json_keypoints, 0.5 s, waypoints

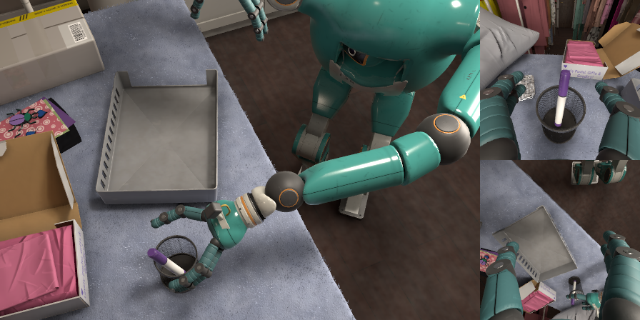R 329 -291 275, 0 0 -100, 0 100 0, 126, tips 0 -75 146, 12 74 147, -12 74 147. L 773 -219 127, 67 -68 -30, -71 -70 -2, 111, tips 0 65 145, 12 -63 147, -12 -63 147. Camera 1015 22 910, -50 -21 -84, -38 92 0
{"right": {"points": [329.2, -290.9, 394.5, 329.4, -363.7, 274.4, 329.4, -217.6, 274.7], "thumb": [0.0, -74.9, 145.6], "index": [11.5, 73.6, 146.7], "middle": [-11.5, 73.6, 146.7]}, "left": {"points": [692.5, -137.5, 163.1, 726.0, -264.8, 125.7, 819.9, -172.9, 127.8], "thumb": [0.0, 65.0, 145.4], "index": [11.5, -63.5, 146.9], "middle": [-11.5, -63.4, 146.9]}}

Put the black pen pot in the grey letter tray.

{"left": {"points": [686.8, -130.0, 128.2, 716.6, -253.9, 77.9, 809.5, -159.9, 75.2], "thumb": [0.0, 64.6, 146.0], "index": [11.5, -64.5, 146.8], "middle": [-11.5, -63.9, 146.8]}}
